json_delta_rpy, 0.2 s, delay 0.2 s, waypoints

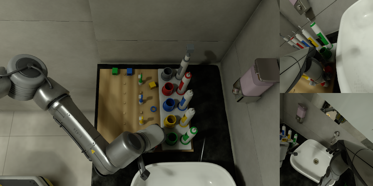R 619 61 388, 0 0 -100, 100 0 0, 104, tips 9 -10 133, 25 112 135, 7 113 135, -11 113 131. L 710 318 29, 0 0 -100, -79 -62 0, 6, tips 16 -34 134, 18 -66 135, 6 -47 78, -11 -44 69. Camera 622 135 926, 4 39 -92, 100 0 5

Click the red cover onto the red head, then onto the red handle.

{"right": {"position": {"x": 0.1, "y": -0.1, "z": 0.0}, "rotation": {"roll": 0.1, "pitch": -0.1, "yaw": 0.0}}, "left": {"position": {"x": 0.0, "y": 0.0, "z": 20.0}, "rotation": {"roll": 0.1, "pitch": -0.1, "yaw": -0.5}, "grip": 0.00, "thumb": {"thumb_x": 4.3, "thumb_y": -36.6, "thumb_z": -17.1}, "index": {"index_x": 5.6, "index_y": 34.9, "index_z": -17.9}, "middle": {"middle_x": 0.1, "middle_y": -0.2, "middle_z": -4.9}, "ring": {"ring_x": 0.0, "ring_y": 0.0, "ring_z": -4.9}}}
